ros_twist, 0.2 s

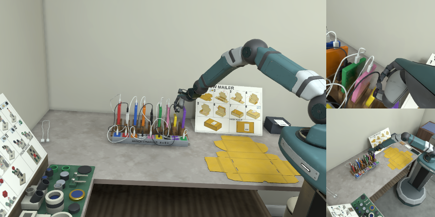R 427 -648 150, 33 -2 -94, 9 -99 5, 0, tips 18 35 107, 19 55 109, 7 45 63. Base. Camera 659 735 707, -11 -92 -37, -99 8 10

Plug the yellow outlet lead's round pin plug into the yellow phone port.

twist: {linear: {x: 0.001, y: -0.001, z: -0.021}, angular: {x: 0.01, y: 0.01, z: 0.01}}
gripper: {position: 0.001}
thumb: {thumb_x: 0.000, thumb_y: 0.000, thumb_z: 0.000}
index: {index_x: 0.000, index_y: 0.000, index_z: 0.000}
middle: {middle_x: 0.000, middle_y: 0.000, middle_z: 0.000}
cmd_vel: {linear: {x: 0.000, y: 0.000}, angular: {z: 0.00}}
